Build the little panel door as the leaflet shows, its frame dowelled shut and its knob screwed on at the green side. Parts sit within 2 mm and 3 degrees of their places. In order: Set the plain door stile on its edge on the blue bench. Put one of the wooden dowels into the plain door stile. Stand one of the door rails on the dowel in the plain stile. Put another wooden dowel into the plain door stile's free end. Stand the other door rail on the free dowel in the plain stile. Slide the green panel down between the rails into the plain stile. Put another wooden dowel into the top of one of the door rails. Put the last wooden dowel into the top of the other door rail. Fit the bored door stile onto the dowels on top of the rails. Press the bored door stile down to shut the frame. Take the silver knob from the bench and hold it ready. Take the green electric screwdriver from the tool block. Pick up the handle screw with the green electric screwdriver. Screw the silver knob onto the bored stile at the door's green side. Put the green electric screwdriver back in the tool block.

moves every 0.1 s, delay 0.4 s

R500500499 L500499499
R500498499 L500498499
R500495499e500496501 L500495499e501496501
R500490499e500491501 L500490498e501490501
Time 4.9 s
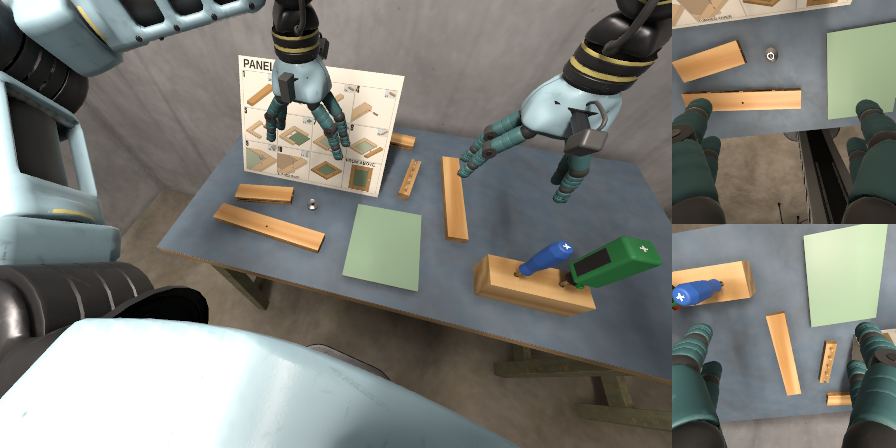C557 R566565315500600500407500536112t519434631i519566631m481566631r481434631e606516250 L487570341500600500593500464112t519566631i519434631m481434631r481566631e417528314 E522557

R500484498e500484501 L500484498e501484501
R500478498e500479501 L500478498e501478500
R500472498e499474501 L500473499e501474500
R500467499e498471501 L500467499e502471500
R500466499e498470501 L500465499e502470501
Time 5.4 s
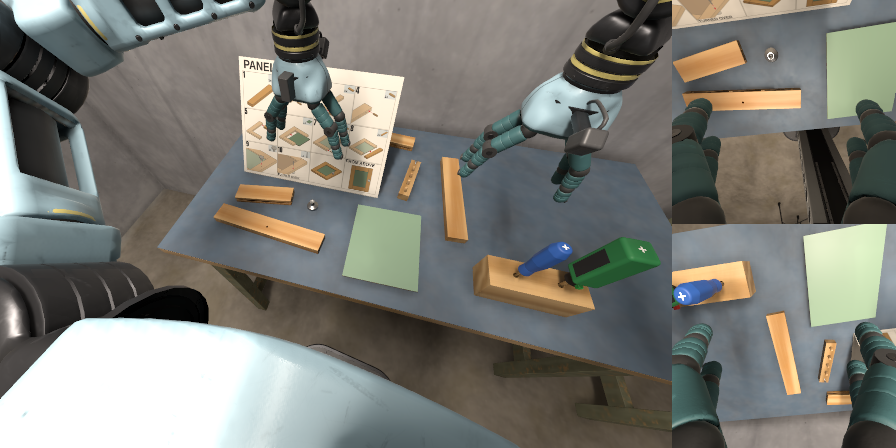C557 R566565315500600500407500536112t519434631i519566631m481566631r481434631e606516250 L487570341500600500593500464112t519566631i519434631m481434631r481566631e417528314 E522557

R500466499e499470501 L500465499e502470501
R500468499e499471501 L500468499e501470501
R500470499e499471501 L500470499e501471501
R500472499e500472501 L500472499e501471500
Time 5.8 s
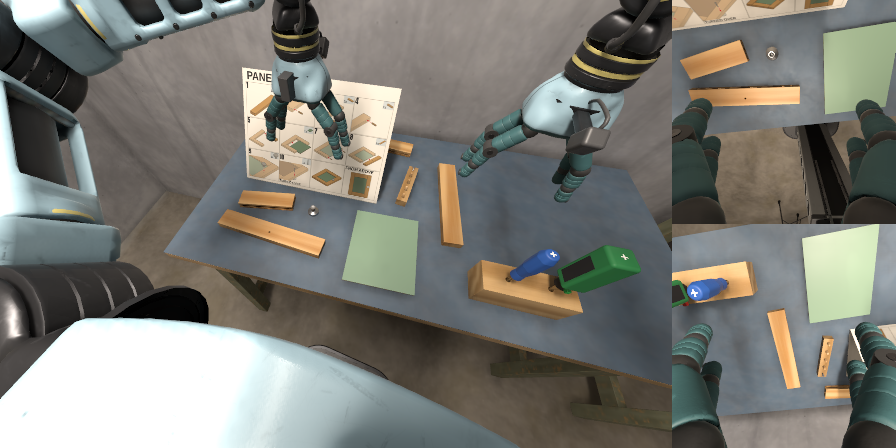C557 R566565315500600500407500536112t519434631i519566631m481566631r481434631e606516250 L487570341500600500593500464112t519566631i519434631m481434631r481566631e417528314 E522557

R500472498e500472501 L500471498e501471501
R500471498e500472501 L500470498e501471501
R500471498e500472501 L500471498e501471501
R500470499e499471501 L500470499e501471501
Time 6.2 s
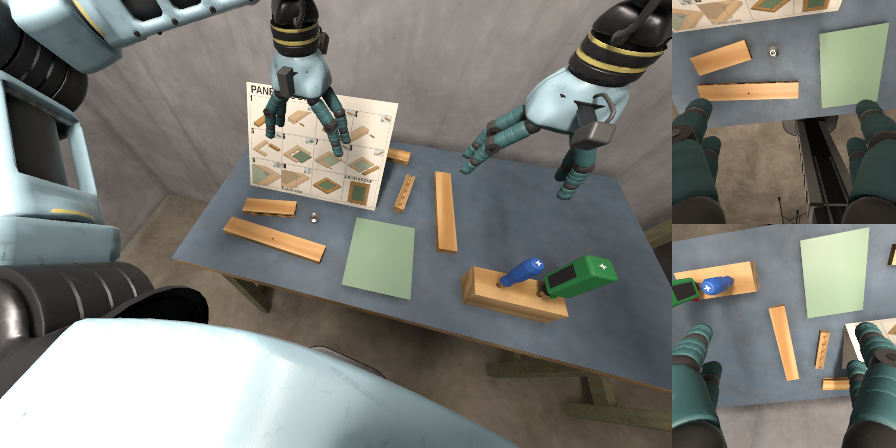C557 R566563315500600500407500536112t519434631i519566631m481566631r481434631e606515250 L487568341500600500593500464112t519566631i519434631m481434631r481566631e417528314 E522557

R500471499e499471501 L500471499e501471501
R500470499e499471501 L500470499e501471501
R500471499e500472501 L500471499e501471501
R500470498e500472501 L500470498e501471501
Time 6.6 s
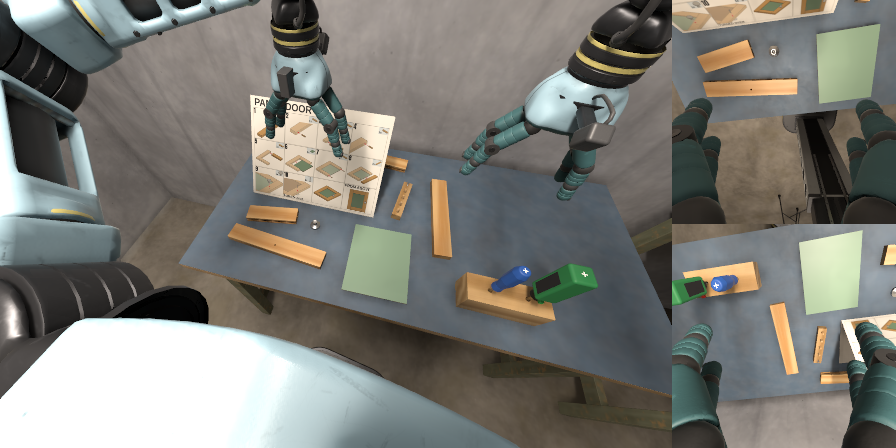C557 R566564315500600500407500536112t519434631i519566631m481566631r481434631e606515250 L487568341500600500593500464112t519566631i519434631m481434631r481566631e417528313 E522557

R500470498e500471501 L500470498e501471501
R500470498e499471501 L500470498e501470500
R500471499e499472501 L500472499e501472500
R500472499e499473502 L500472499e501473500
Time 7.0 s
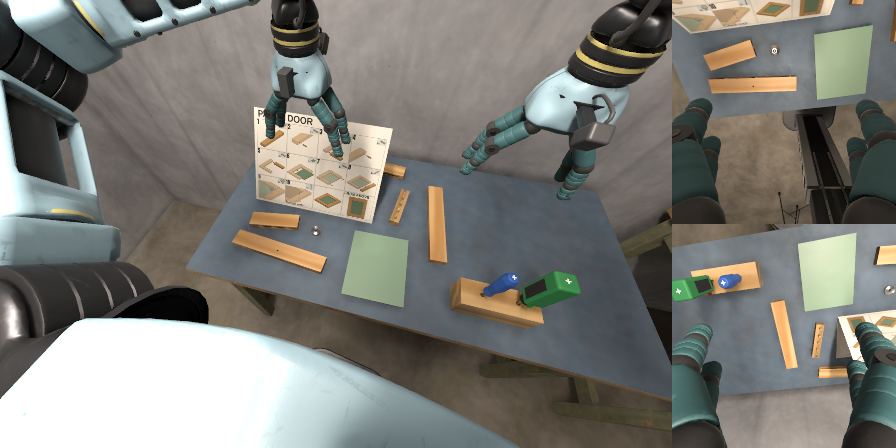C557 R566564315500600500407500536112t519434631i519566631m481566631r481434631e606515250 L487568341500600500593500464112t519566631i519434631m481434631r481566631e417528313 E522557

R500473499e500474502 L500472499e501473501
R500471498e500472501 L500470499e501472501
R500471498e500472501 L500471498e501471501
R500470498e499471501 L500470498e501471500
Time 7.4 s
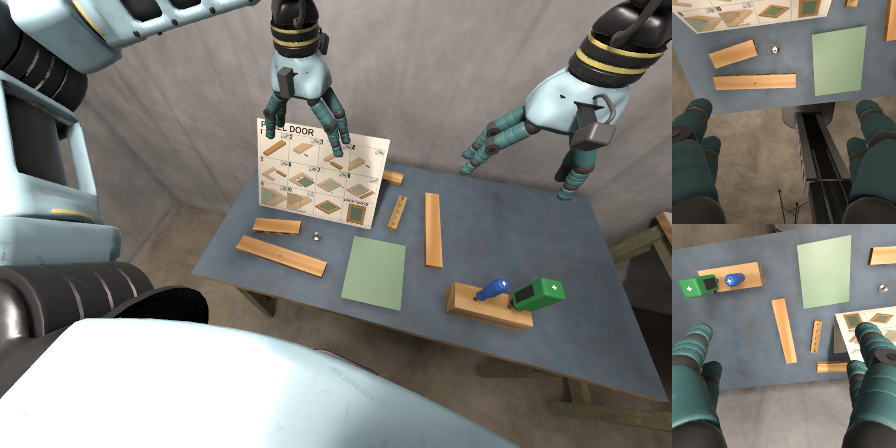C557 R566564315500600500407500536112t519434631i519566631m481566631r481434631e606515250 L487568341500600500593500464112t519566631i519434631m481434631r481566631e417528313 E522557

R500472498e499473502 L500472498e501472500
R500473499e499474502 L500473498e501473501
R500476499e500474502 L500476499e501474501
R500481499e501477502 L500481499e500477501
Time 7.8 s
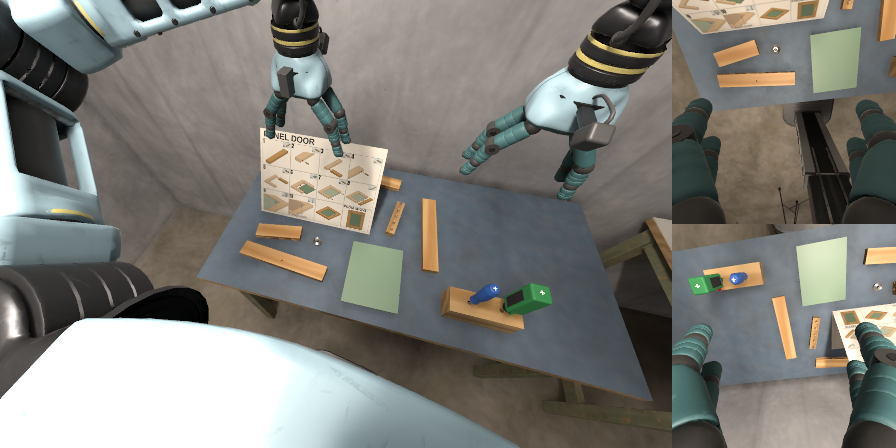C557 R566564315500600500407500536112t519434631i519566631m481566631r481434631e606515249 L487568341500600500593500464112t519566631i519434631m481434631r481566631e417528313 E522557

R500487498e501483501 L499486499e500483501
R500492498
hold
hold
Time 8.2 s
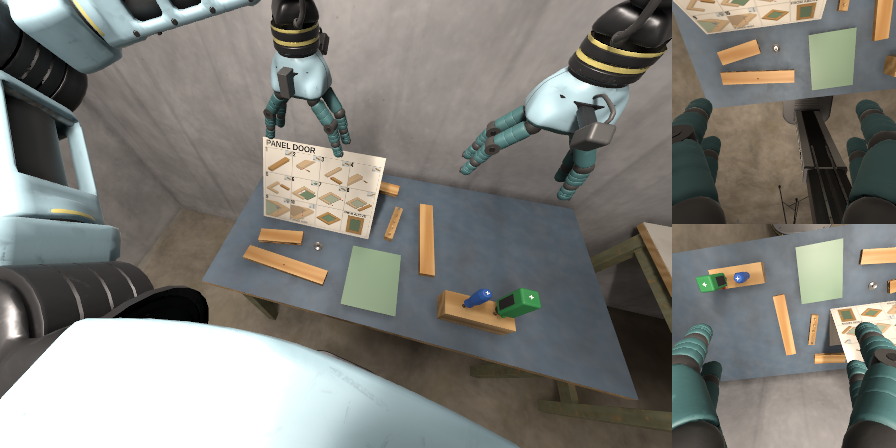C557 R566564315500600500407500536112t519434631i519566631m481566631r481434631e606516250 L487569341500600500593500464112t519566631i519434631m481434631r481566631e417528313 E522557

hold
hold
E497500
E479498
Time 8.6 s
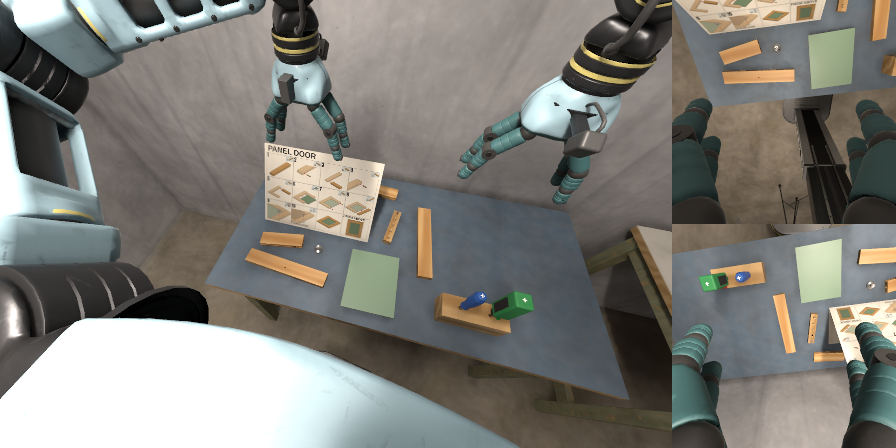C557 R566566315500600500407500536112t519434631i519566631m481566631r481434631e607516250 L487570341500600500593500464112t519566631i519434631m481434631r481566631e416529313 E522557

E451496
E425494
E418493
E434495
hold
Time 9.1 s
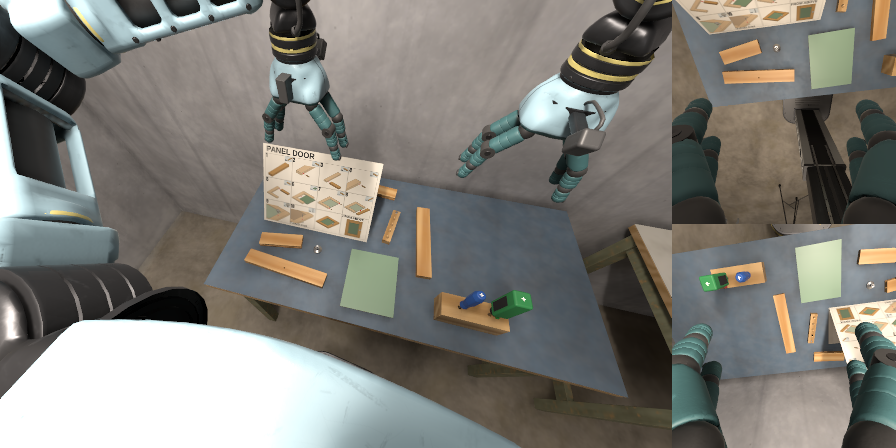C557 R565565316500600500406500534112t519434631i519566631m481566631r481434631e606516251 L485570341500600500594500466112t519566631i519434631m481434631r481566631e415529312 E521557

hold
hold
hold
hold
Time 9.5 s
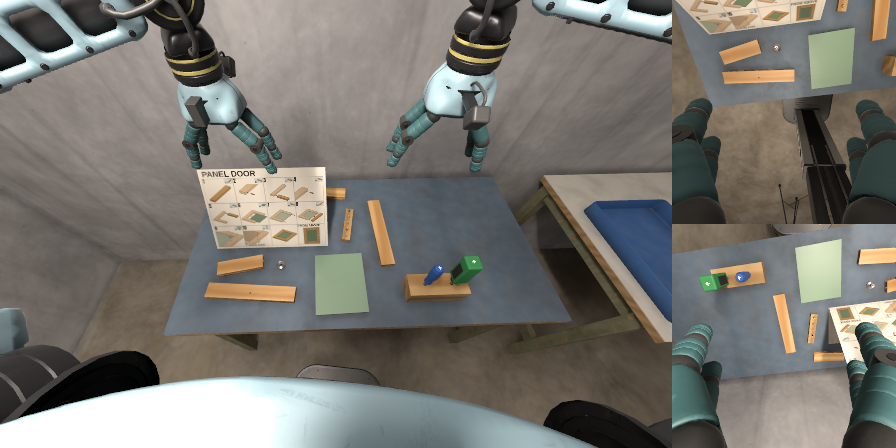C555 R537566331500600500400500504112t519434631i519566631m481566631r481434631e595516281 L453571330500600500600500496112t519566631i519434631m481434631r481566631e395529282 E503555

hold
R501500498500498500500 L500501497500499500500
R506502495500488500500 L493507487500495500500
R511505491500476500500 L485516475500489500500
R519509486500461500500 L475526460500482500500
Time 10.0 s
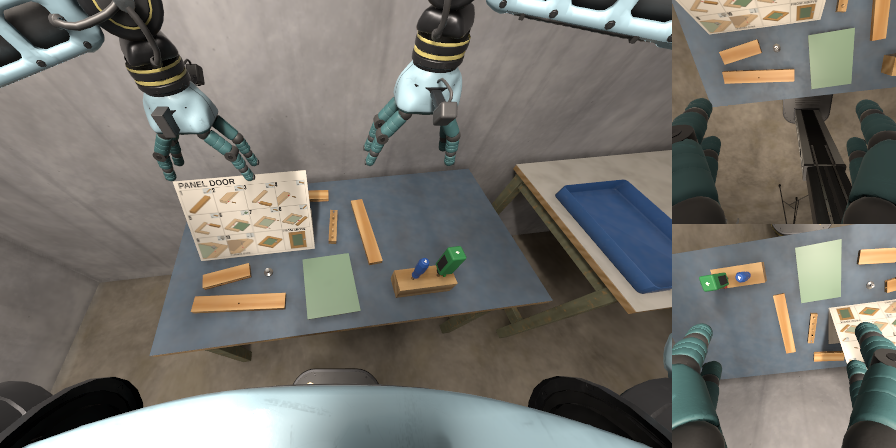C555 R530566333500600500400500498112t519434631i519566631m481566631r481434631e592517287 L447571327500600500600500502112t519566631i519434631m481434631r481566631e392529275 E500555

R524511482500449500500 L468532450500477500500
R527513479500442500500 L468532450500477500500
R529514479500439500500 L473528457500480500500
R530515479500437500500 L483519471499486500500
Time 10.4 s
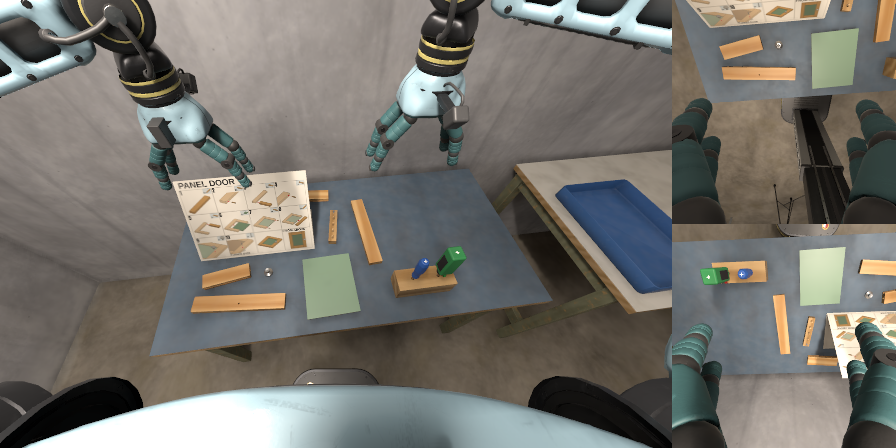C555 R532567331500600500401500484112t519434631i519566631m481566631r481434631e593517286 L444574323500600500600500508112t519566631i519434631m481434631r481566631e390530272 E500555

R531515480500437500500e528518481
R531515480500437500500e526518480
R531515480500437500500e525517478
R530515479500437499500 L501499498500500501500
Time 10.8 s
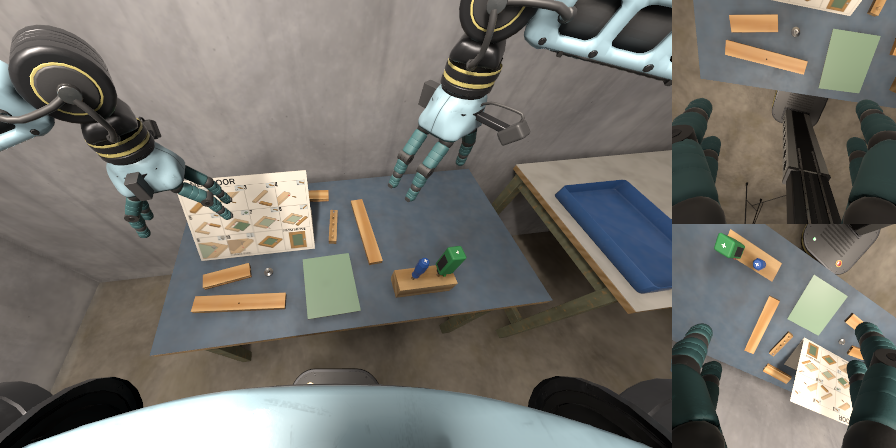C555 R541571326500600500429500430112t519434631i519566631m481566631r481434631e603523284 L435583309501600501595499531112t519566631i519434631m481434631r481566631e380538259 E500555

R529514479500436499500 L500499498
R529514478500436499500
R529514479500436499500
R529514479500437500500
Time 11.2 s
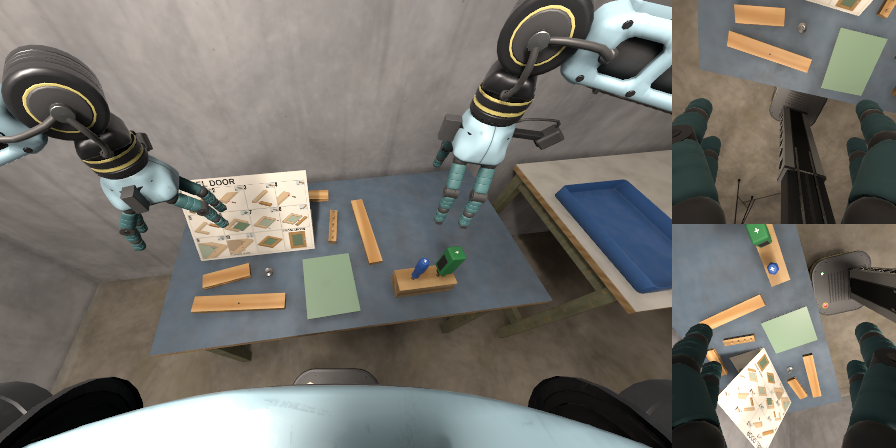C555 R550576320499600500489500401112t519434631i519566631m481566631r481434631e612529277 L434585307500600500593500536112t519566631i519434631m481434631r481566631e378541255 E500555

R529514480500439500500
R525512482500446500500
R520510485500456499500
R513506490500471499500
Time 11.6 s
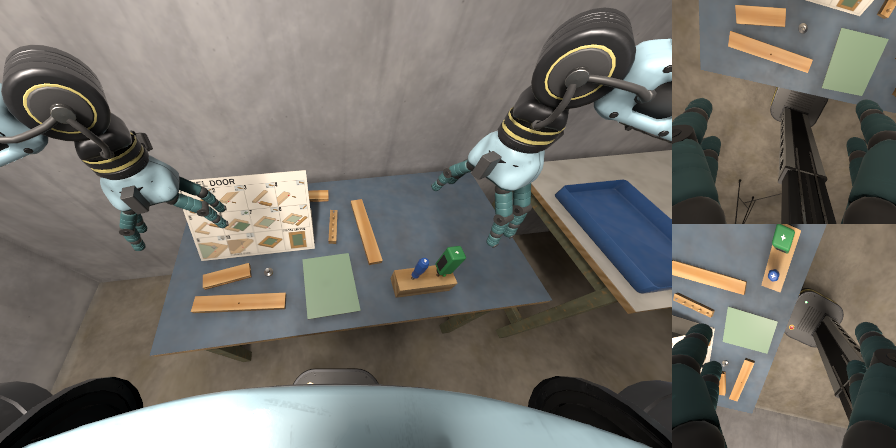C555 R559581314500600500555500416112t519434631i519566631m481566631r481434631e619536269 L434585307500600500593500535112t519566631i519434631m481434631r481566631e378541255 E500555

hold
hold
hold
R500500499
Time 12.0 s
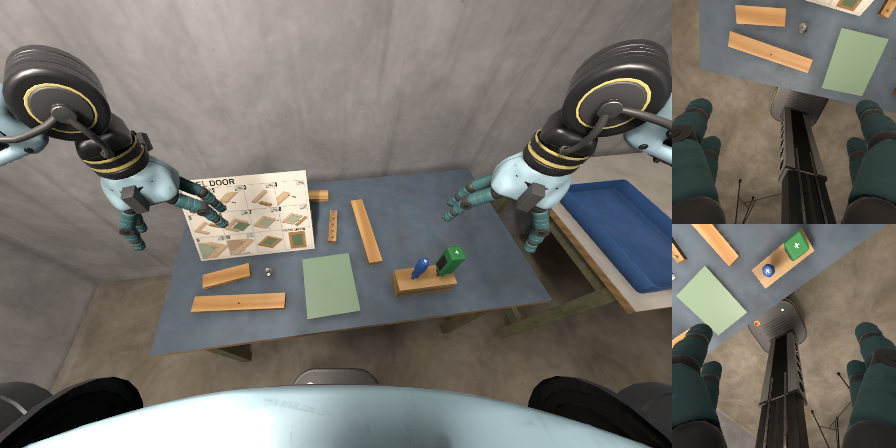C555 R567585309499600500591501459112t519434631i519566631m481566631r481434631e624541261 L433585307500600500594500535112t519566631i519434631m481434631r481566631e378541255 E500555

hold
hold
hold
hold
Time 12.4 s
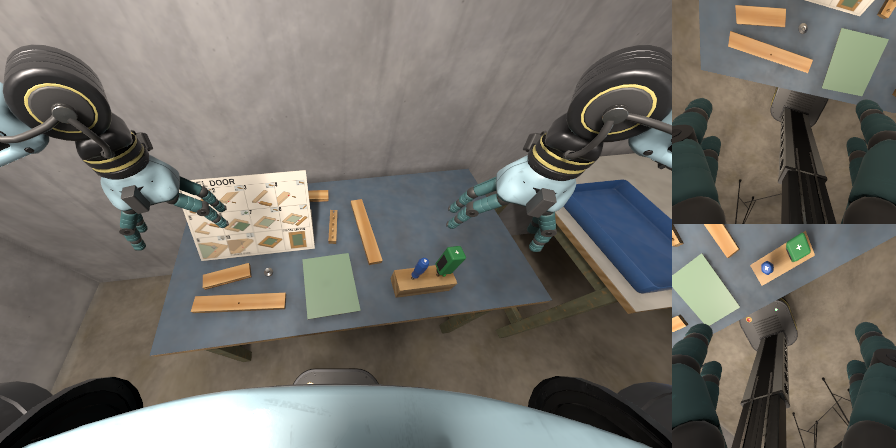C555 R568585309500600500594500467112t519434631i519566631m481566631r481434631e625542259 L434585307500600500594500535112t519566631i519434631m481434631r481566631e378541255 E500555

R500499497 L500499497
hold
hold
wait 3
B502498500
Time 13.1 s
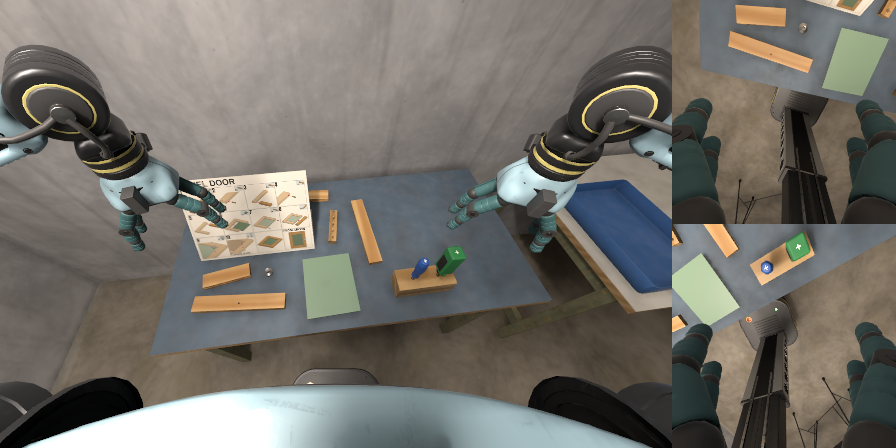C555 R568585308500600500594500467112t519434631i519566631m481566631r481434631e625543258 L434585307500600500594500535112t519566631i519434631m481434631r481566631e378541255 E500555

B506493502
B513485504
B520476506
B527469507
B532462509
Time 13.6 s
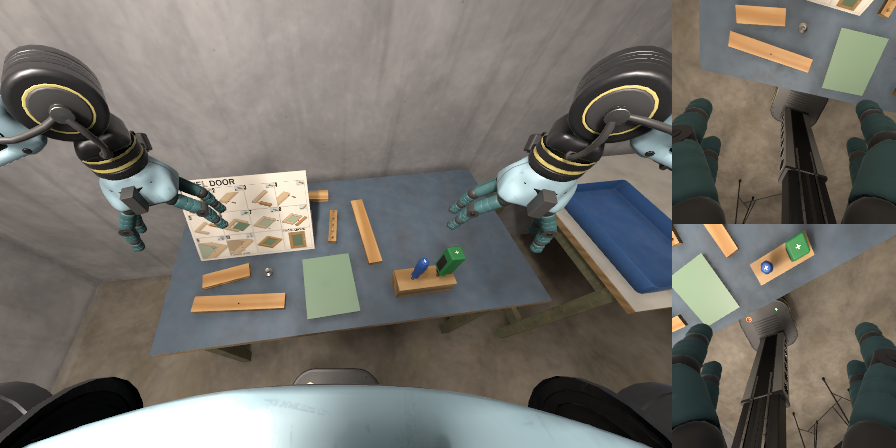C555 R568585308500600500594500467112t519434631i519566631m481566631r481434631e625543259 L434585307500600500594500535112t519566631i519434631m481434631r481566631e378541255 E500555

B537457511
B541452512
B544449513
B546447513
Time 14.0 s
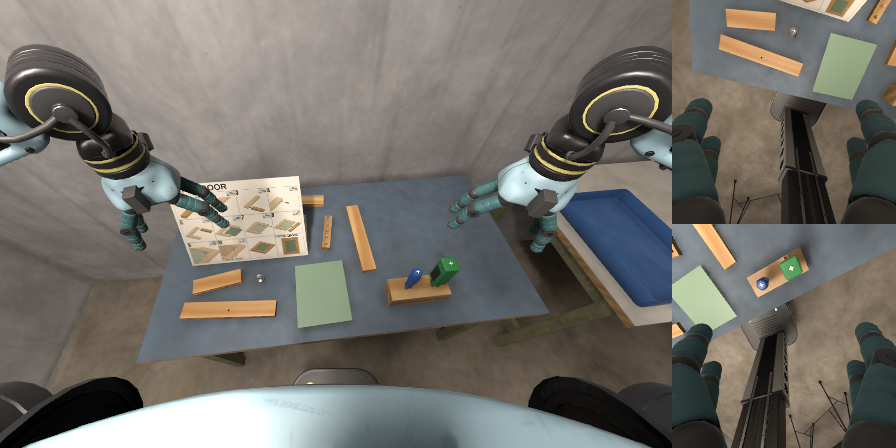C555 R569585309500600500594500467112t519434631i519566631m481566631r481434631e625543257 L434585307500600500594500535112t519566631i519434631m481434631r481566631e377541256 E500555

B546447513
B545447513
B544449513
B541453512
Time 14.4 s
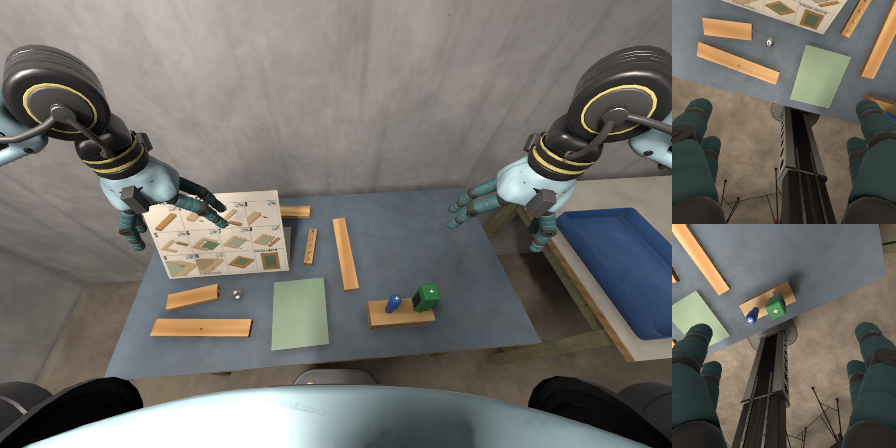C555 R568585309500600500594500467112t519434631i519566631m481566631r481434631e623542256 L434585307500600500594500535112t519566631i519434631m481434631r481566631e376541254 E500555

B537457511
B532463509
L496500497 B527469508
B520477506
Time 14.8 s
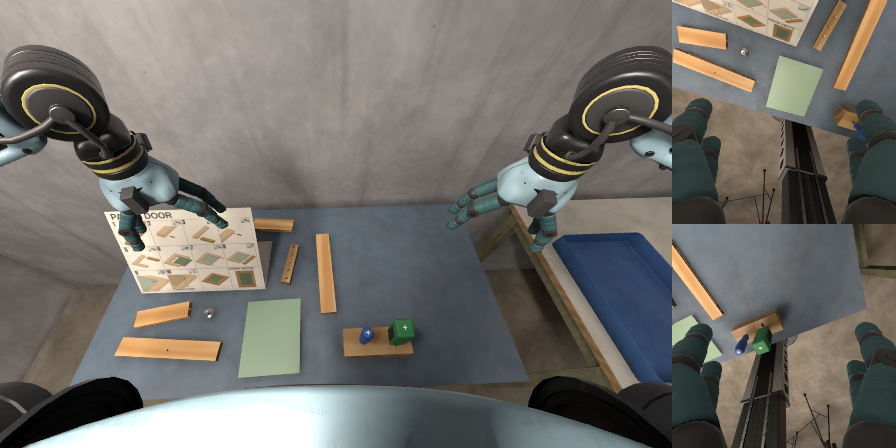C555 R568585308500600500594500467112t519434631i519566631m481566631r481434631e622543255 L433585306500600500593500535112t519566631i519434631m481434631r481566631e375541253 E500555

B513484504
hold
hold
hold
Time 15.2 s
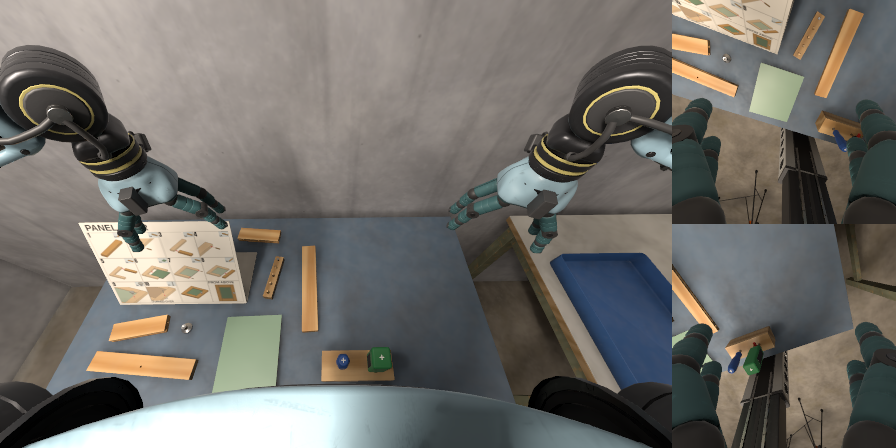C555 R568585308500600500594500467112t519434631i519566631m481566631r481434631e623542256 L433585306499600500593501535112t519566631i519434631m481434631r481566631e375541253 E500555

hold
hold
hold
hold
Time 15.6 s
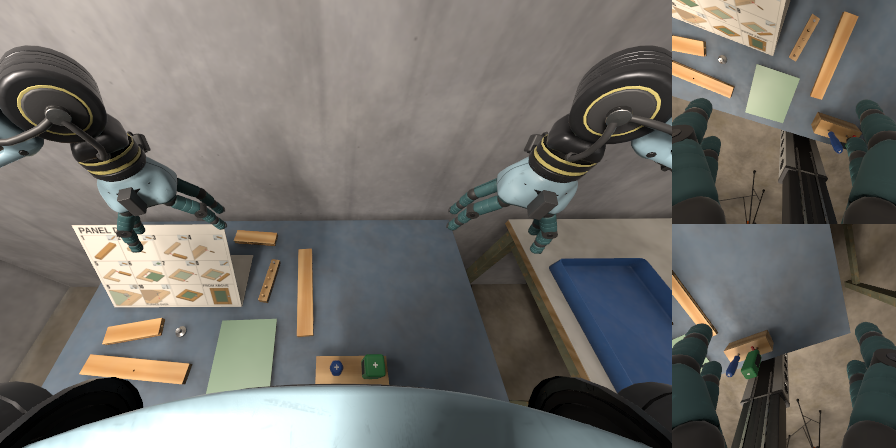C555 R568585308500600500594500467112t519434631i519566631m481566631r481434631e625542258 L433585306500600500593500535112t519566631i519434631m481434631r481566631e377541254 E500555

hold
hold
hold
hold
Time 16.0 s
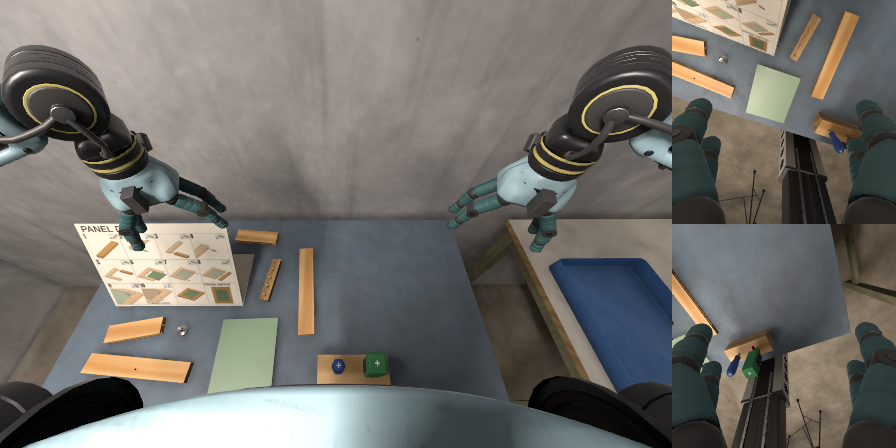C555 R568585308500600500594500467112t519434631i519566631m481566631r481434631e625542258 L433585307500600500594500535112t519566631i519434631m481434631r481566631e378541255 E500555

hold
hold
hold
R500501498 L500501498
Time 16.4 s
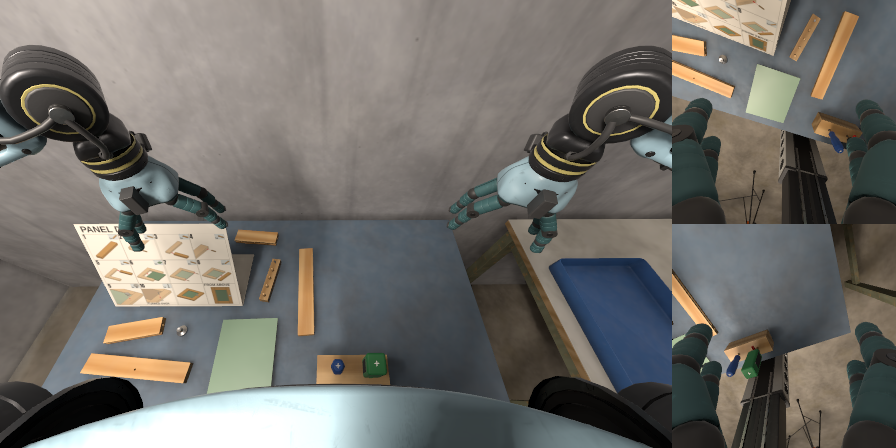C555 R568585308500600500594500467112t519434631i519566631m481566631r481434631e625543259 L433585306500600500593500535112t519566631i519434631m481434631r481566631e378541255 E500555

R500506498e500506501 L500506498e500507500
R500514498e500515501 L500514498e500514501
R500523499e500521501 L500523499e500521501
R500527499e500524500 L500528499e500524501
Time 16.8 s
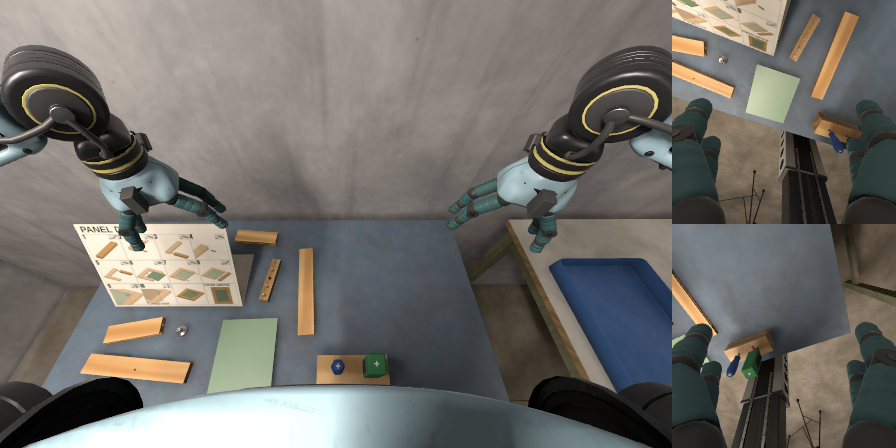C555 R568585308500600500594500467112t519434631i519566631m481566631r481434631e625542258 L433585307500600500594500535112t519566631i519434631m481434631r481566631e378541255 E500555

R500528499e500524500 L500528499e500525500
R500527499e500525500 L500527499e500525500
R500525499e500526501 L500525498e500526500
R500524498e500526501 L500524498e501526501
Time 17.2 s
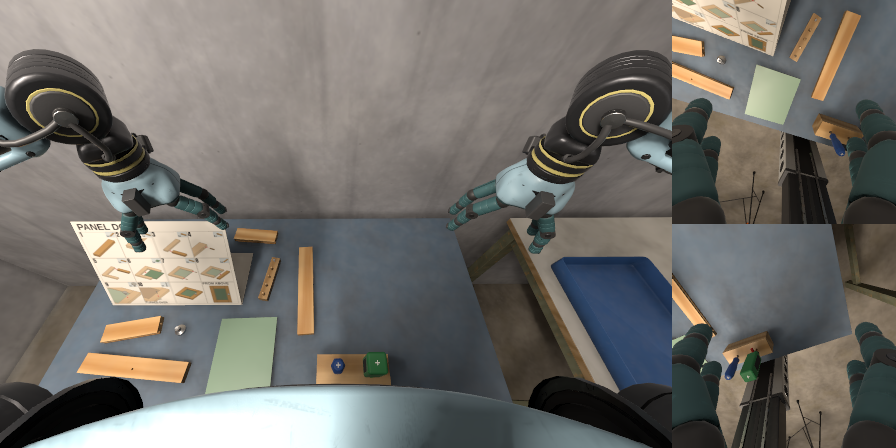C555 R568586308500600500594500467112t519434631i519566631m481566631r481434631e625542259 L433586307500600500593500535112t519566631i519434631m481434631r481566631e378540255 E500555

R500526499e500526501 L500525499e500526501
R500524499e500524501 L500524499e501524501
R500523499e500524501 L500524499e501524501
R500519499e499523501 L500519499e501523501
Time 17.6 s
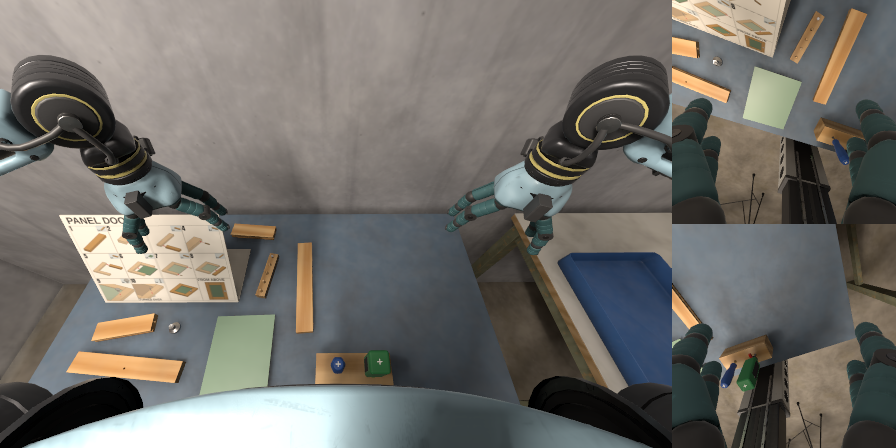C555 R568587308500600500594500467112t519434631i519566631m481566631r481434631e625542258 L433587306500600500593500535112t519566631i519434631m481434631r481566631e378540255 E500555

Re499518501 L500512499e501517502
hold
hold
hold
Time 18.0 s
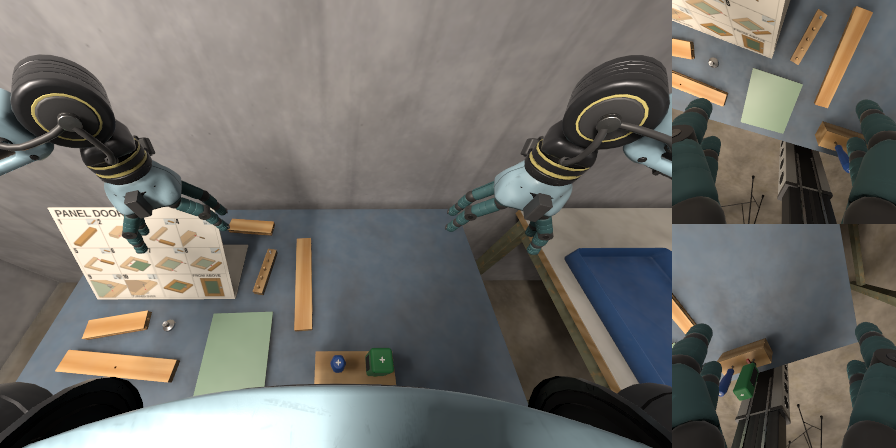C555 R568587308500600500594500467112t519434631i519566631m481566631r481434631e625542258 L433587307500600500594500535112t519566631i519434631m481434631r481566631e378540255 E500555

hold
L507514504500501500500t500488500i500512500m500512500r500488500
L515529511500503500500
L525547519500505500500t500489500i500511500m500511500r500489500
L532560525500507500500t500489499i500510499m500510499r500490499
